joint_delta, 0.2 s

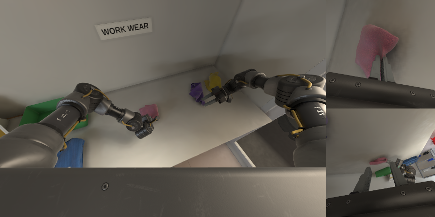R joints 77 37 -113 52 -44 60 30, 579 -287 152, -14 77 -62, -99 -7 14, 45. L joints 69 13 -132 99 -17 -72 -100, 513 98 34, 74 -6 -67, -64 -37 -68, 5. Torso joints 843. Base. Head 0 56. Camera 121 -1 747, 56 0 -83, 0 -100 0

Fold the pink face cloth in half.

L497492491498507491502495 B500500500
